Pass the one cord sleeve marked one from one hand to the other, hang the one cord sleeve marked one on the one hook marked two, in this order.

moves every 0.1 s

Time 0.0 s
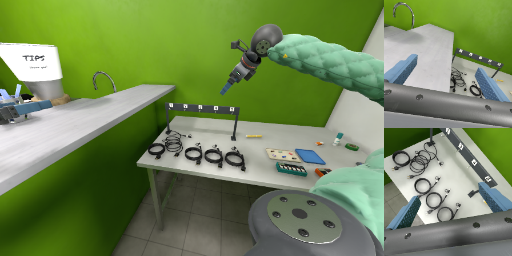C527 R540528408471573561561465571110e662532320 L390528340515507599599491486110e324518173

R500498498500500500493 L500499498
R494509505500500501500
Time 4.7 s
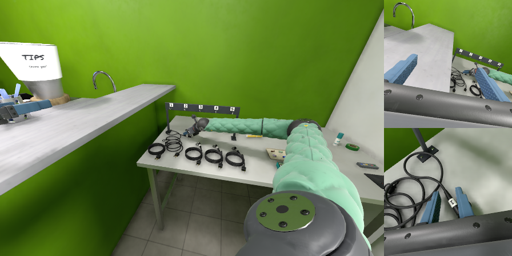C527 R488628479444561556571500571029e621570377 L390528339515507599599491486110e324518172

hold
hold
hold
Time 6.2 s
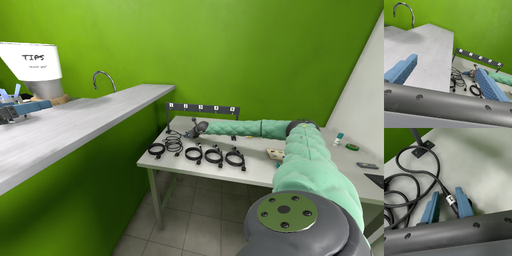C527 R488633479445560558572500569029e621570378 L391528339515507599599491486110e324518172

R500503499
R500498499
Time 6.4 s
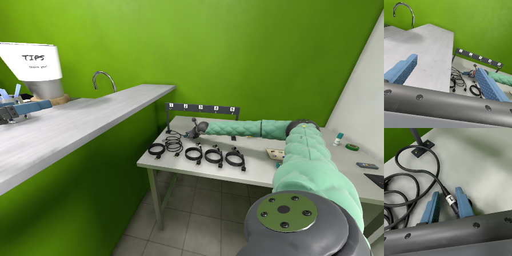C527 R488633479444560558572500569029e621570378 L391528339515507599599491486110e324518172

hold
hold
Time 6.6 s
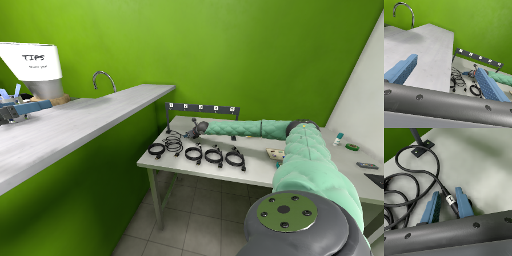C527 R488633479445560558572500569029e621570378 L391528339515507599599491486110e324518172

hold
hold
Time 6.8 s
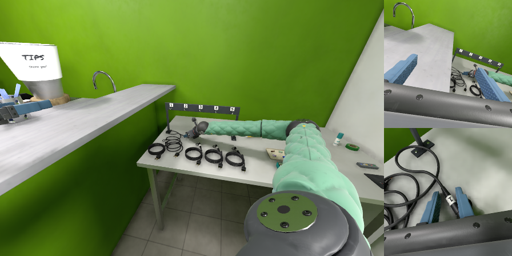C527 R488633479445560558572500569029e621570378 L391528339515507599599491486110e324518172

hold
R500498499500500500471
hold
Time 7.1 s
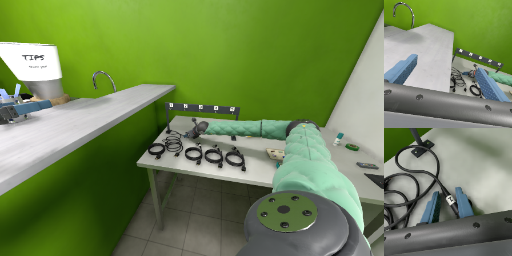C527 R488633479445560558572500569029e621570378 L391528339515507599599491486110e324518172

hold
hold
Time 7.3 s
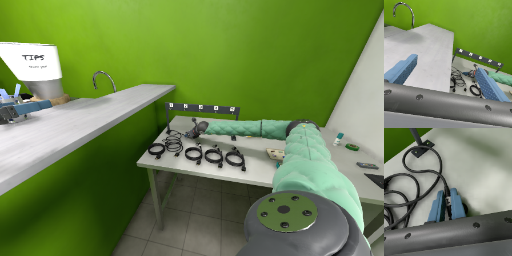C527 R488633479445560558572500569012e621570378 L391528339515507599599491486110e324518172

R499497497
R498488487500504501500
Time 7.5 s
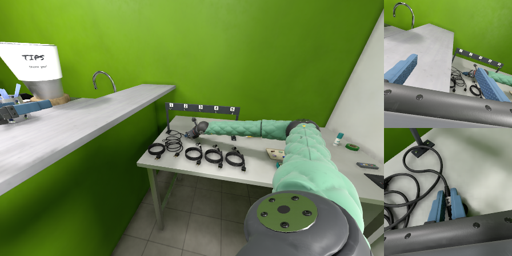C527 R488633479445560558572500569012e621570378 L391528339515507599599491486110e324518172

R496478474500510502500
R496472464500514502500
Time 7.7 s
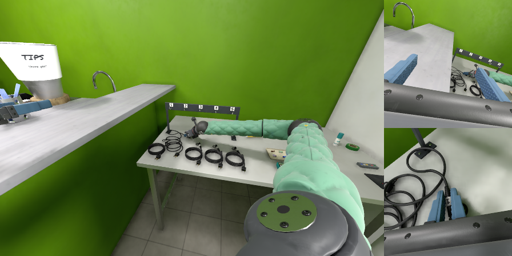C527 R487630474447560561576501565012e622569376 L391528339515507599599491486110e324518172

R497473462500516503500
R498475463500518503500
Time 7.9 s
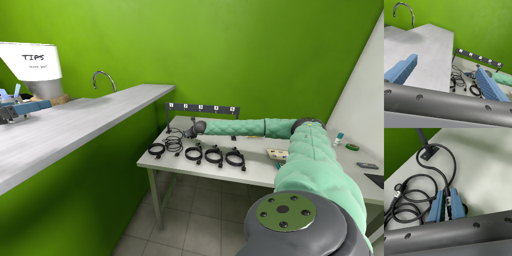C527 R487624466454559566583503556012e624567375 L391528339515507599599491486110e324518172

R498479463500518503500
R499482462499518503500
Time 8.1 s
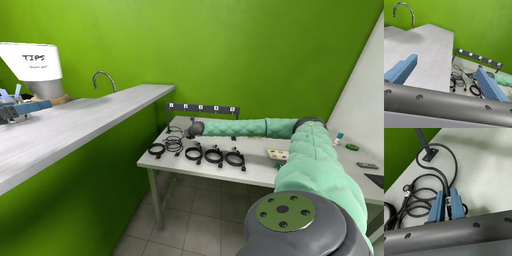C527 R486620459461558572589505544012e624567375 L391528339515507599599491486110e324518173

R499486460499518504500
R498490457499518503500
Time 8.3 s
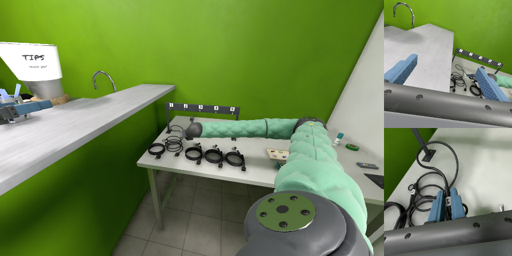C527 R486618453467558575593507536012e624567376 L391528339515507599599491486110e324518173

R498494454500519503500
R498500451500519503500
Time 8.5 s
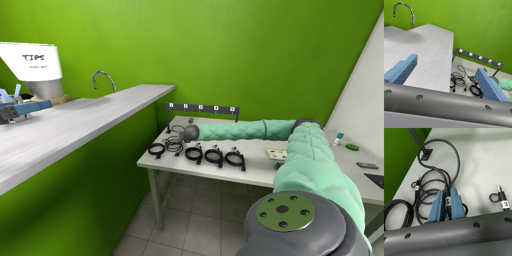C527 R486616445475557578597509523012e622569377 L391528339515507599599491486110e324518172

R498505450499519503500
R497507448499519503500
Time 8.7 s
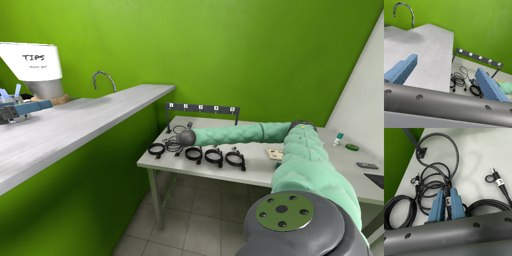C527 R486617432487557581599513507012e618573379 L391528339515507599599491486110e325518173

R497508448499518503500e466528517
R497510453499516502500e467527516
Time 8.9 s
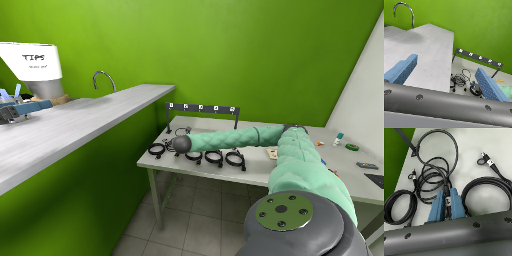C527 R485619422496557582599515494012e613578382 L391528339515507599599491486110e325518173

R497513459499514501500
R497520467499511501500
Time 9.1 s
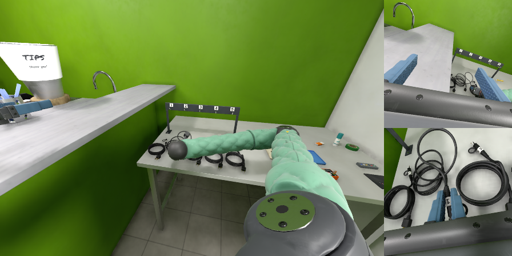C527 R485621414503557582597517484012e607583385 L391528339515507599599491486110e325518173

R497524475500508501500
R498523485500504500500
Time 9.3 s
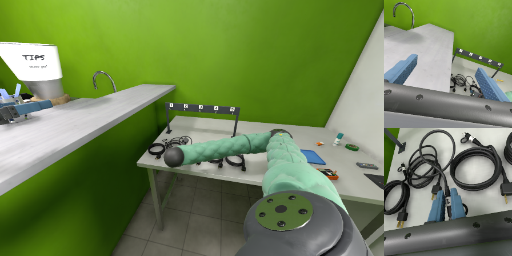C527 R484625409507557582596518479012e604588386 L391528339515507599599491486110e325518173

R499520491
R500511496
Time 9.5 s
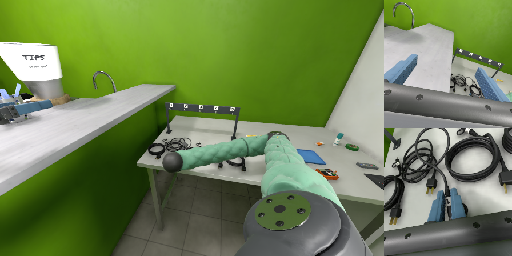C527 R484630407509557582596518477012e602590386 L391528339515507599599491486110e325518173

hold
hold
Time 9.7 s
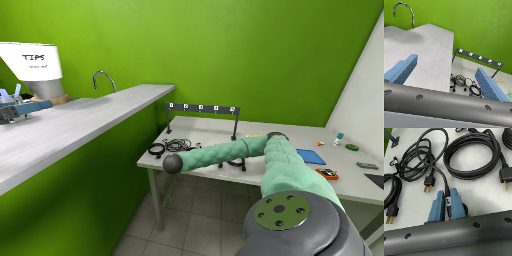C527 R484632406509557581596517477012e602591386 L391528339515507599599491486110e325518173

hold
R500499498500501500518
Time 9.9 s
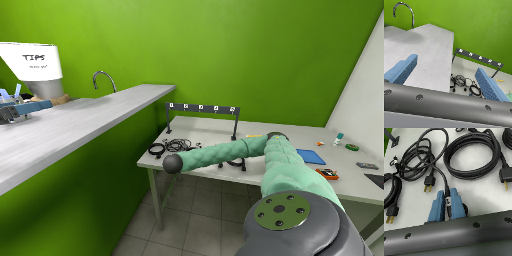C527 R484632407509557581596517477012e602591386 L391528339515507599599491486110e325518173

hold
R500498499500500500500
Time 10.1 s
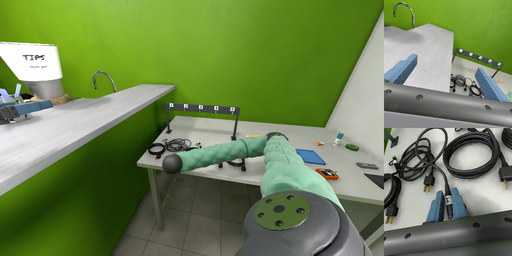C527 R484632406510557581596517476026e602591386 L391528339515507599599491486110e325518173

R500498499
R500497498
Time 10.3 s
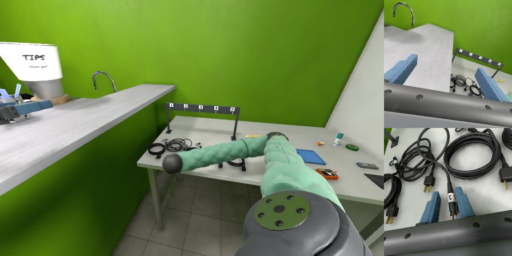C527 R484632406510557581596517477030e602591386 L391528339515507599599491486110e325518173

R500486496
R502474495500500501500
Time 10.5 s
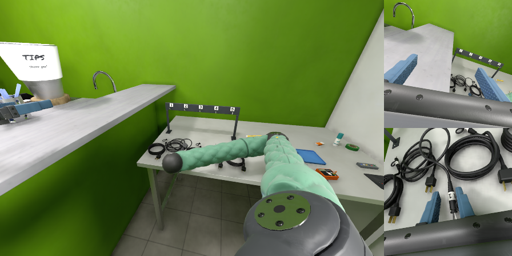C527 R484629406509557581596518477030e602591386 L391528339515507599599491486110e325518173

R508467498498500504500
R514468502495500507500
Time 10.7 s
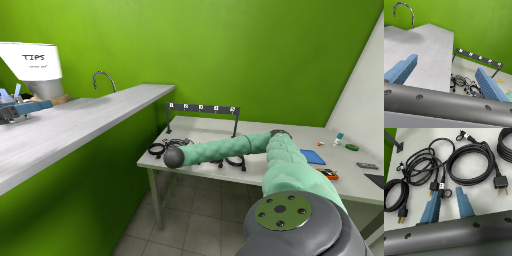C527 R485624405508559581595519477030e604587386 L391528339515507599599491486110e325518173

R520473509492500511500
R524477514490500514500
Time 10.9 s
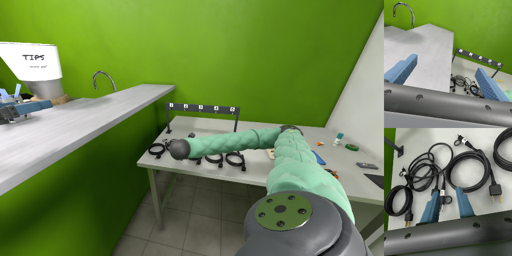C527 R490618408502565576593527475030e612580383 L391528339515507599599491486110e325518173

R526480516490500515500
R526479517489500516500 L502500500500500500493
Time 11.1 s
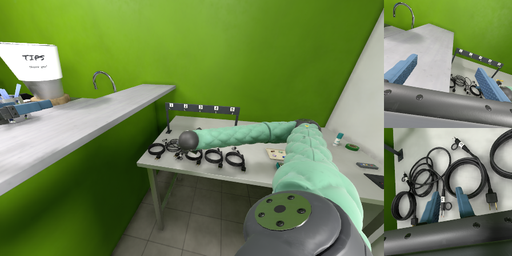C527 R495614412495570571590535472030e621570377 L391528339515507599599491486110e324518173

R526479517489499516500 L516508509497503502500
R526479517489499516500 L533517520494506503486
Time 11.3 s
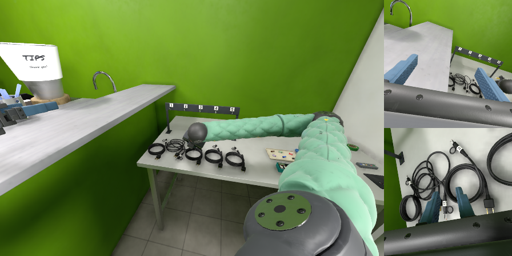C527 R499611415489573567587540470030e631559370 L393529341516509598598491485109e325517176

R526479517489499516500e535458462 L545522527493507504500
R526479517489499516503e531464462 L547524528493507505492
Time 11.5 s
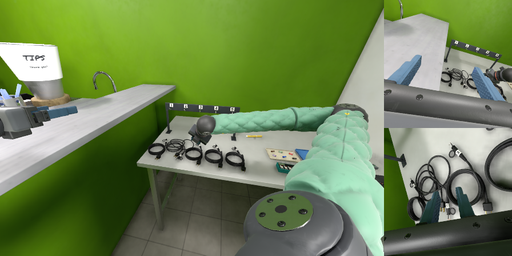C527 R504607418480576561582547467030e638549362 L402534347521514597598493480096e326512186

R527478517489500516500e527468463 L546524528492508505500
R526477515489500516500e524473465 L545522526492508505493
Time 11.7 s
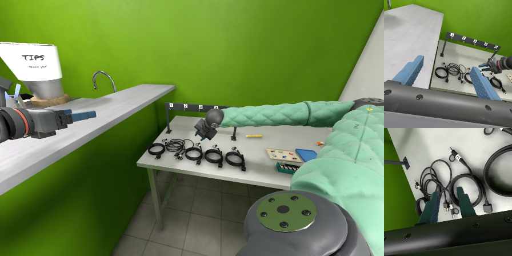C527 R511602422469579554575555462033e644542353 L413540354527522594596496473081e328507196

R525477515490500516500 L544524525492507504500
R524478515490499516500 L541525524493506504500
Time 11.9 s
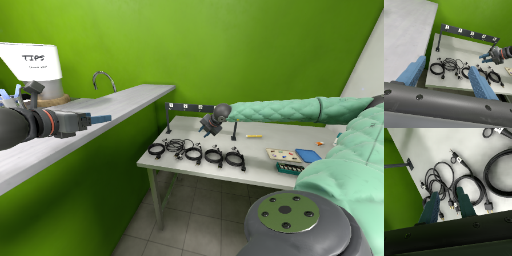C527 R516598426460578548568560458033e649537346 L422546359530528591595497469081e332502207

R517484511493499511500 L527517517495504503500
L511505505
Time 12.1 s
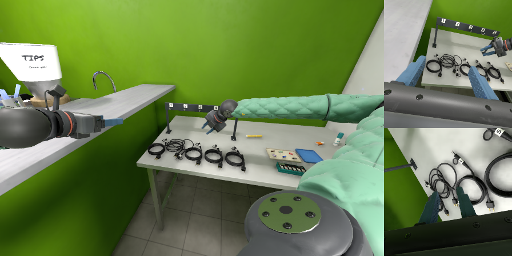C527 R518595428455577544564563456033e651533340 L427549363532531590594498467081e335498216

R499497498 L500499498
R500497497 L499498497
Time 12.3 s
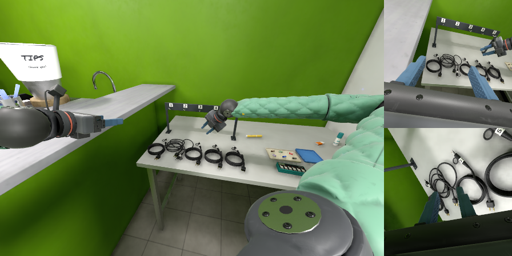C527 R518595428455577544564563456033e651533340 L427549362532531589594498467081e336498215

L501500500500500500494
L513511509496498504500
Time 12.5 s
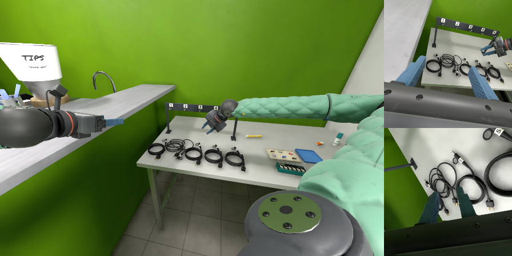C527 R519595428455577544564563456033e652533340 L428550363532532589594498467081e336498217

R500499500 L525525520491496509487
L534532527488495512500
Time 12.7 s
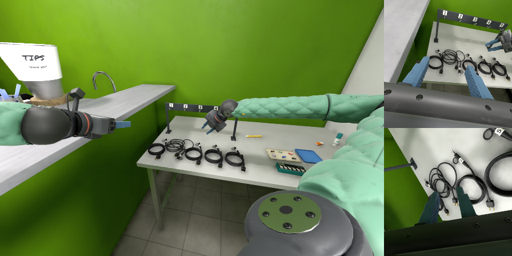C527 R519595428455577544564563456033e652533340 L434556368527540588595503470068e343491225

L535534528487494513494
L532533526487494512500
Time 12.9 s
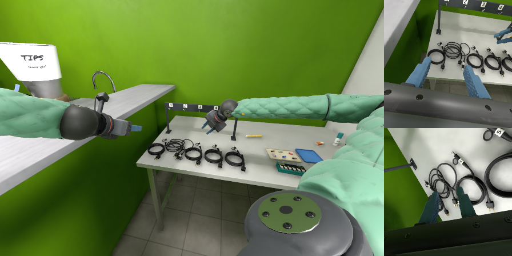C527 R518596428455577544564563456033e651533340 L441563374519550584596509473062e356479237

R500497497 L531532525488495511494e578462558
L531534525489497509500e575476558
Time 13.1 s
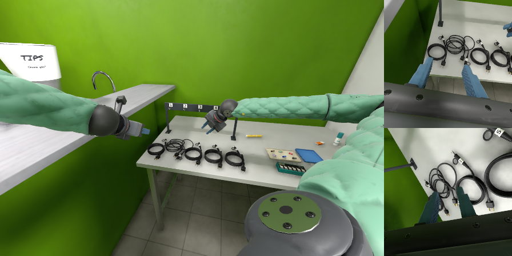C527 R518595427455577544564563456033e651533340 L447570380513558580596514475056e371471247

R499498498 L531536526491499507493e569488556
L529537527493501505500e557501553
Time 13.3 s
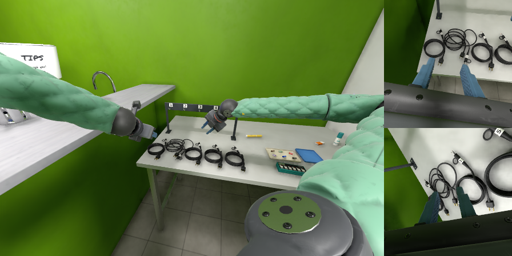C527 R518595427455577544564563456033e651533340 L453578386510564577595516474049e384468258

L529538527494503503493e545513550
L527539525495505499500
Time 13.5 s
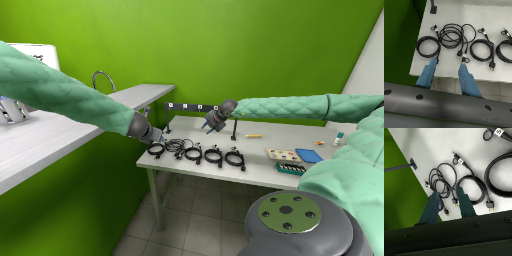C527 R518595427455577544564563456033e650533340 L457584390510566574594517472042e393470267

L526539525497507497493
L525541525498509495500
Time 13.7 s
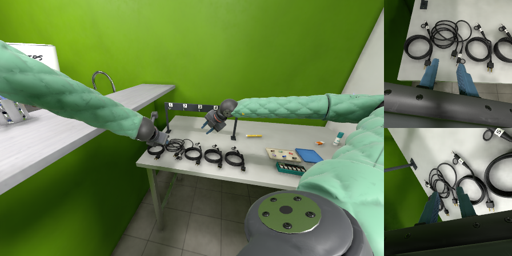C527 R518595427455577544564563456033e650533340 L464595397517568571593513465035e396476275

L524541525499509493494
L524541525500510492500
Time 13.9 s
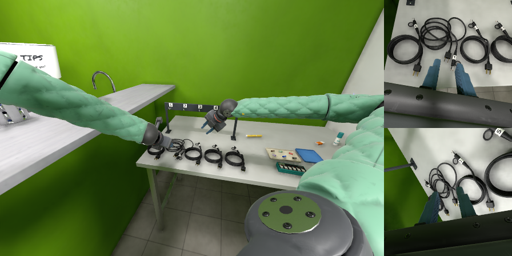C527 R518595427455577544564563456033e651533340 L469604402525568569591508460029e395485282

L524540525500510493495
L523538524500509494500
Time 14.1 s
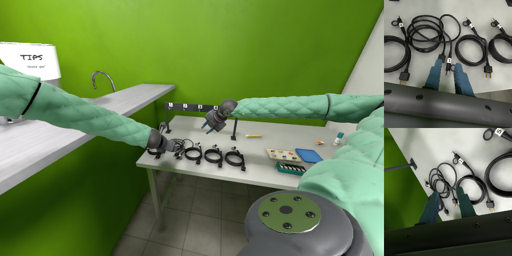C527 R518595427455577544564563456033e651533339 L475612408533567567588504453024e394496289

L520532520500507495500
L516527518500505496500
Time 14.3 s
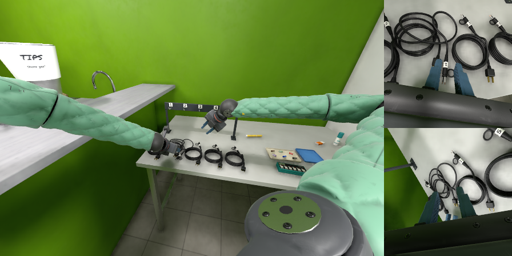C527 R518595427455577544564563456033e651533339 L478619412538566565586501449024e395504294

L513523516
L507513510
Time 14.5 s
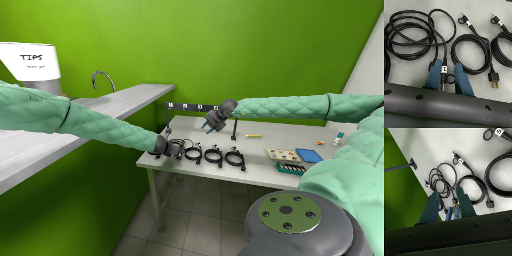C527 R518595427455577544564563456033e651533339 L481624415540566564585500448024e397510298

L503504503
L499498499
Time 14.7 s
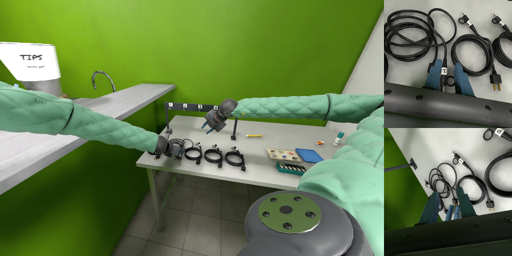C527 R518595427455577544564563456033e651533339 L481624416539566564585500448024e398512299

hold
hold
